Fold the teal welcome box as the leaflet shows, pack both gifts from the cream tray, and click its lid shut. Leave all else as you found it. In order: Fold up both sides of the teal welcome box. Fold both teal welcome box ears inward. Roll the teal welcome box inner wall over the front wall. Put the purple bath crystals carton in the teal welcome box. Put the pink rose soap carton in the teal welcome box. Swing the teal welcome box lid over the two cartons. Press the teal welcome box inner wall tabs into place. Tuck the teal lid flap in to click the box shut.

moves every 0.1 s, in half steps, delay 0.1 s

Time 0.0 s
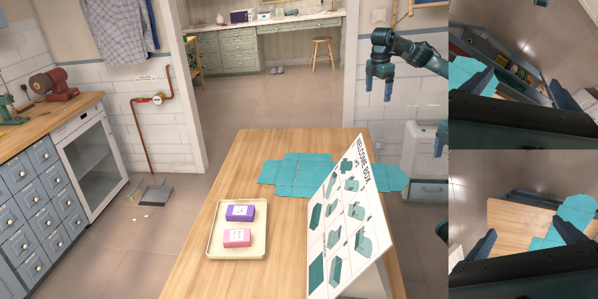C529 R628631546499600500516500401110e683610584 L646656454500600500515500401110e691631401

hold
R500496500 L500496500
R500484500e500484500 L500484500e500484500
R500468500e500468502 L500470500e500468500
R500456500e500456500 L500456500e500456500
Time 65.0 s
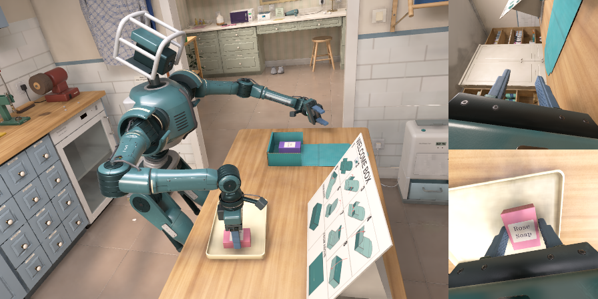C529 R482680431499600500493500400058e408614430 L585662574525493403526597499050e504640650

hold
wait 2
R502480502
R504458504
R512434520e506480502
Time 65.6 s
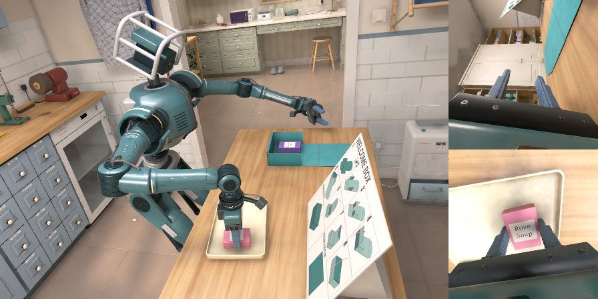C529 R482678431499600500493500400054e408613430 L585662574525493403526597499050e504640650

R524424542500502500500e522468504
R545428572500504500500e546460508
R559442597500504500500e568458513
R569456615500506500500e584454521
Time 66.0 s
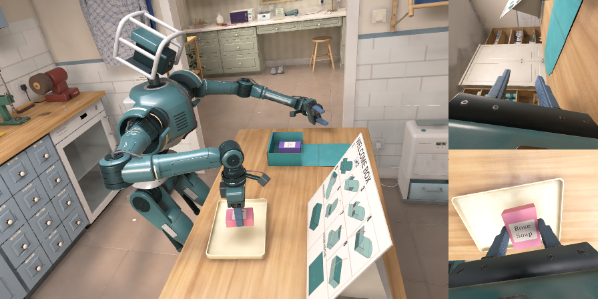C529 R487664440500600500491500400054e413607431 L585661574525493403526597499050e504640650

R573468625502506498500e596456531
R575478629502506498500e600458541
R575484629502506500500e605464553
R575490629502506500500e607472563
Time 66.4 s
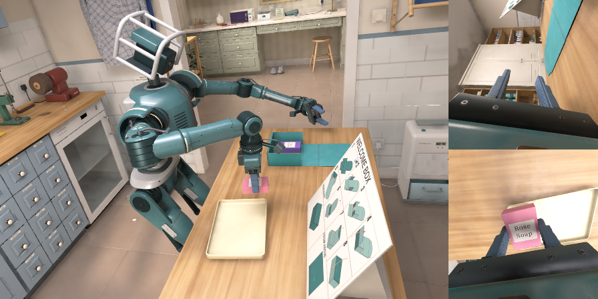C529 R500657462500600500488500401054e434598437 L585662574525493403526597499050e504640650

R573494629500506498500e603482571
R573498629500504498500e599486581
R573504633502504498500e595492593
R571510631502506498500
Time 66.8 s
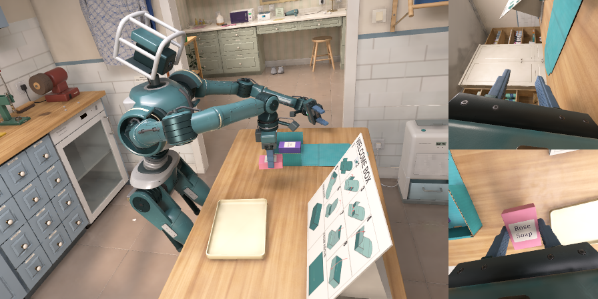C529 R518654494499600500483499401054e457593453 L585662574525493403526597499050e504640650

R569512629500506498500
R563516623500506500500
R555520611500506500500
R543524592502506498500
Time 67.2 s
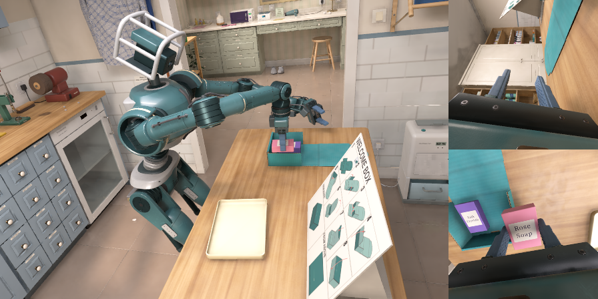C529 R533657522499600499478499402054e475595477 L585662574525493403526597499050e504640650

R529522566502506498500
R516514534
R506504510
R502500498500500498500
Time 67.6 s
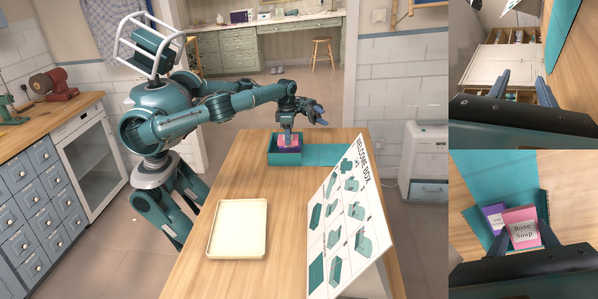C529 R539661537499600500475500403054e481600492 L585662574525493403526597499050e504640650

hold
R500504498
R500530498
R500558496
